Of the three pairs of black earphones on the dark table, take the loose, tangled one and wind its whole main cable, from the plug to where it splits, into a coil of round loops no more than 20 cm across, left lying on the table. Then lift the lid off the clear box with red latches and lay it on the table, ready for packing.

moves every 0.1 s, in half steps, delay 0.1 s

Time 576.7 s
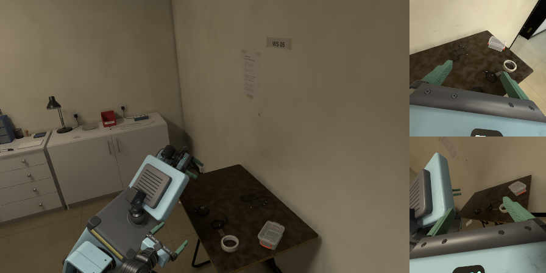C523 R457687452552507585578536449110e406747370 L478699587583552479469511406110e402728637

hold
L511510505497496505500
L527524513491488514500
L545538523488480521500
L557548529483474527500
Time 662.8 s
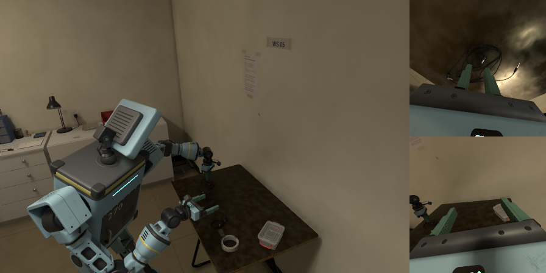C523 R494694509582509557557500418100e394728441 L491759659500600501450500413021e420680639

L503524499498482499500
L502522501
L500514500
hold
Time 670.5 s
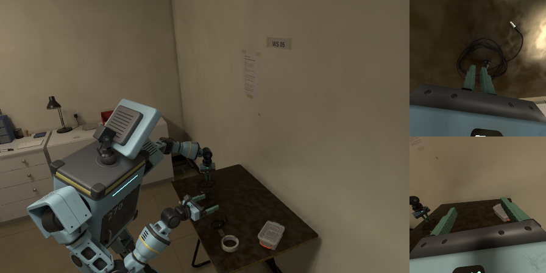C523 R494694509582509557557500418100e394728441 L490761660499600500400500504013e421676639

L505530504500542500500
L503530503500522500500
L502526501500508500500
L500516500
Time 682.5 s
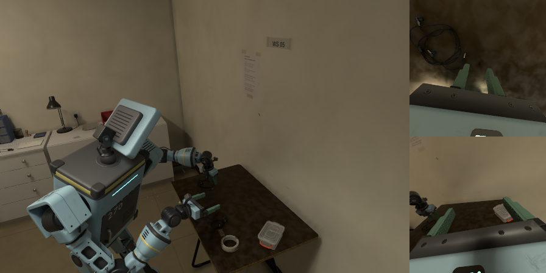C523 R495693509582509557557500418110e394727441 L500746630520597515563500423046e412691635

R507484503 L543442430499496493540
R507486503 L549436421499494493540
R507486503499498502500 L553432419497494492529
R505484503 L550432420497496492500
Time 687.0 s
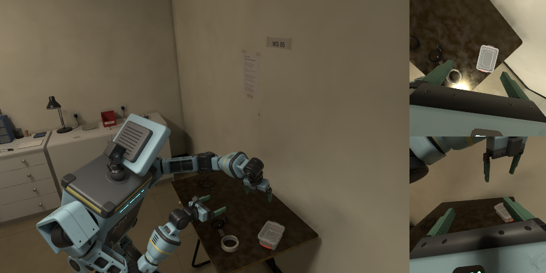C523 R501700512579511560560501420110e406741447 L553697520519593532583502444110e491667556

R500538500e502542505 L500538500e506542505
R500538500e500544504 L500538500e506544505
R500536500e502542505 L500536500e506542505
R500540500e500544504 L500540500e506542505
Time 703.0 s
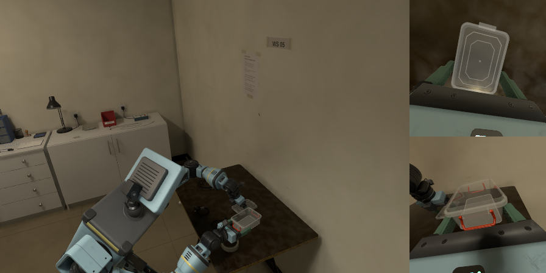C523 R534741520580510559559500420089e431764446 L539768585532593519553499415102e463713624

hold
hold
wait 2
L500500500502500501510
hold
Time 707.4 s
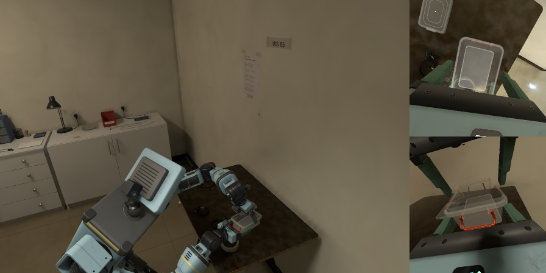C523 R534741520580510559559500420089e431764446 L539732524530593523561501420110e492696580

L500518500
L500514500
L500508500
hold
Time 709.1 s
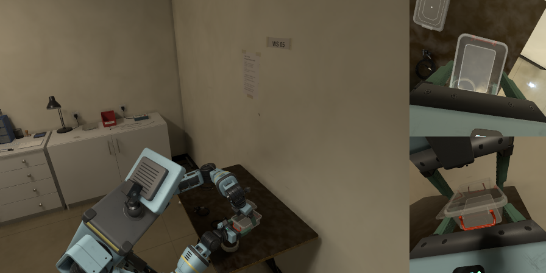C523 R534741520580510559559500419089e431764446 L538735524530593522560499420101e492698581

hold
hold
hold
hold
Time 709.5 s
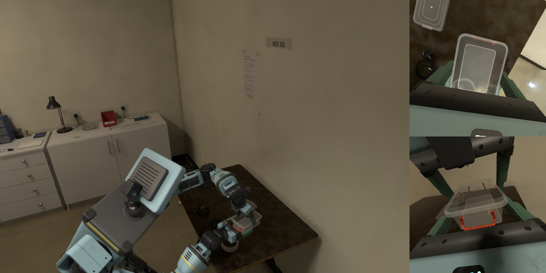C523 R534741520580510559559500419110e431764446 L538735524530593522560500420101e492698581

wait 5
R492500494 L506500505
R477498483 L519500515
R464498473 L536502523500498500500
R457498469 L551504528500496500500
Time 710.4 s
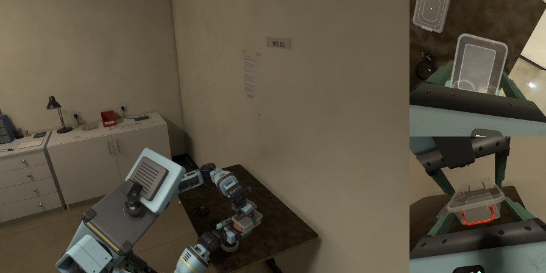C523 R531741518580510559559500419110e430766445 L540735526530593522560500420101e492698582

R453496468 L561508517500488500500
R454496466 L565514497501478498500
R455498464 L565520477503472499500
R456498467 L566524471503472499500
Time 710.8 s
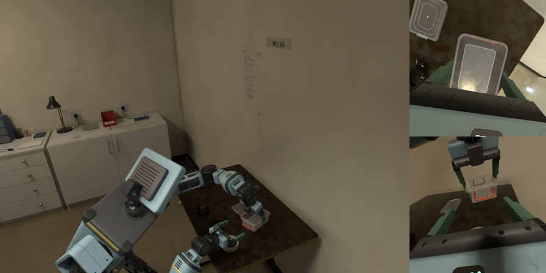C523 R522740511580510559559500419110e424772438 L553737529527593524567500426101e494699577

R457496469 L559528472501474498500
R462496474 L549534479501478498500
R469498477 L538540484501484498500
R475500482 L522546490
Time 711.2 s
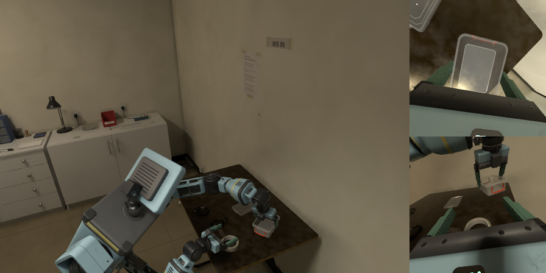C523 R512739504580510559559500419110e418777433 L566743524522593530580500441101e497702558

R484498488e493504481 L513544495
L508540497
L505534498
L505530498
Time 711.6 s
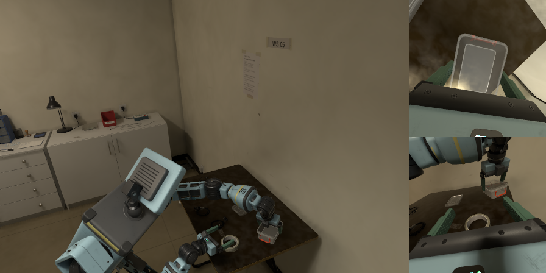C523 R509739501580510559559500419110e416779429 L570752522521593531582500443101e498707552

L504520500
hold
hold
hold
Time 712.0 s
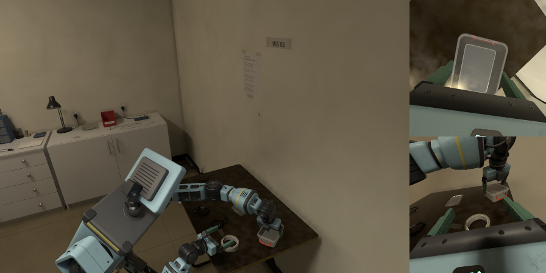C523 R509739501580510559559500419110e416778429 L571757522521593531582500443101e498709551

L500502500500500500506
L500504500
L500506500
L500506500
L498506499
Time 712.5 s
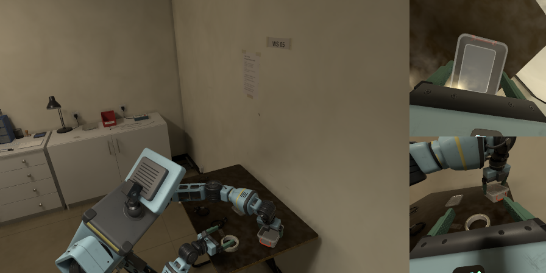C523 R509739501580510559559500419110e416778429 L571757522521593531582500443101e498709551

L498506499
L500506500
L500508500
L500508500
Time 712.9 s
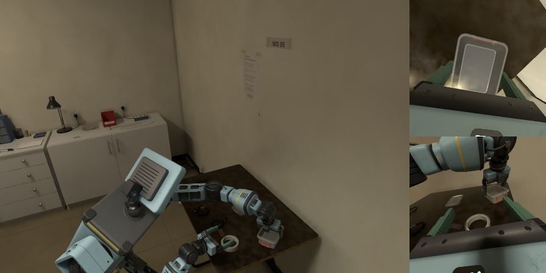C523 R509739501580510559559500419110e416778429 L571759522521593531582500443101e498710552

L500506500
L500500500
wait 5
L500500500500500500510
hold
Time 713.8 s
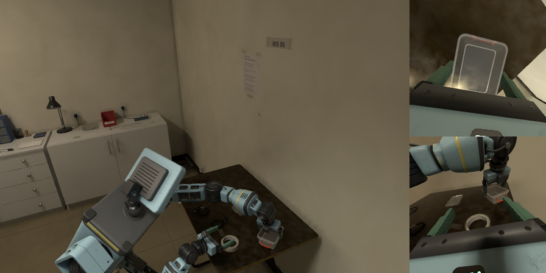C523 R509739501580510559559500419110e416778429 L571759522521593531582500443101e498710552

hold
hold
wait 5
L500490500
L500476500
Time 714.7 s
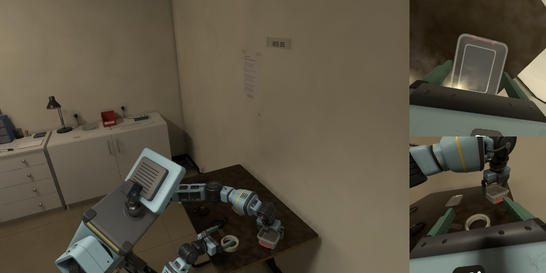C523 R509739501580510559559500419110e416778429 L571759522521593531582500443110e498710552

L500456500
L501440498
L495432502500502500500
L484428506498504499500
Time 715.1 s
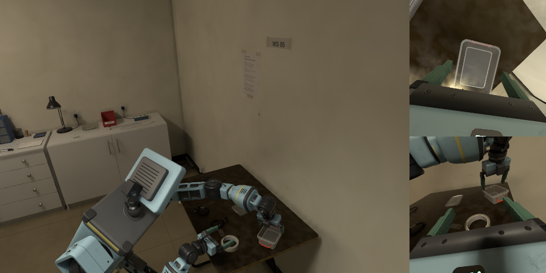C523 R509739501580510559559500419110e416778429 L570749522522593531582500443110e497706551

L471436515494510499500
L454450523492516498500
L443458529490518498500
L436458528490520498500
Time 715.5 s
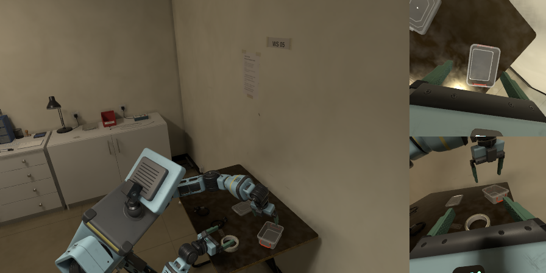C523 R509739501580510559559501419110e416778429 L562736526525594524576496436110e496700563

L436460528490522498500
L439462527490520498500
L444464527490518498500
L452470522492516498500
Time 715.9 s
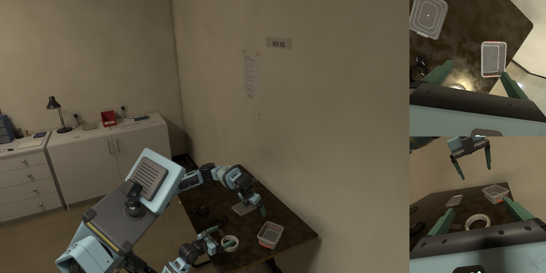C523 R509739501580510559559500419110e416778429 L549728532531594513566489425110e492698583

L459474518495514497500
L467480514496510498500
L478486510496506498500
hold
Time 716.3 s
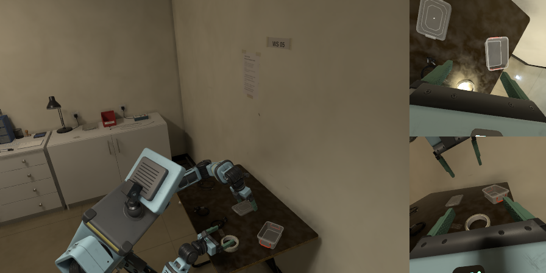C523 R509739501580510559559500419110e416778429 L540722535534594507558484420110e487698594

hold
hold
L500500500
hold
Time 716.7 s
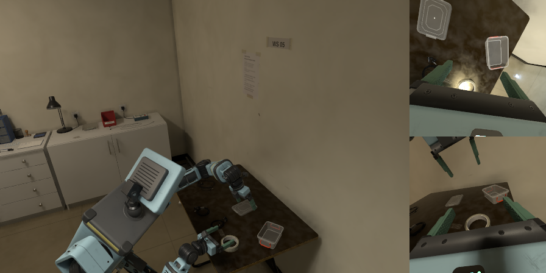C523 R509739501580510559559500419110e416778429 L540722535534594506558484420110e487698595

hold
hold
hold
hold
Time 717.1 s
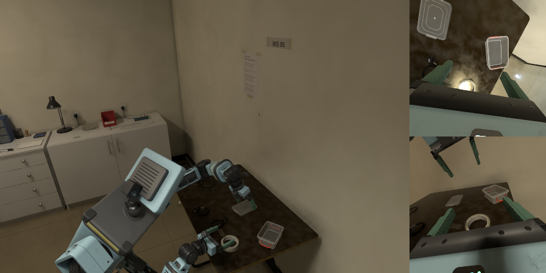C523 R509739501580510559559500419110e416778429 L540722536534594506558484420110e487698595

hold
hold
hold
hold
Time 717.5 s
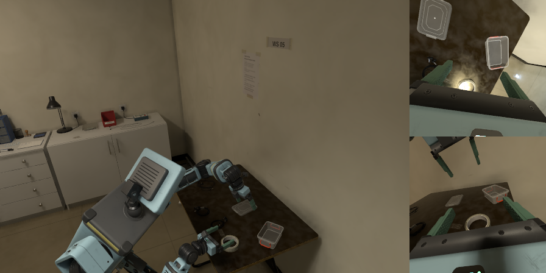C523 R509739501580510559559500419110e416778429 L540722536534594506558484420110e487698595

done
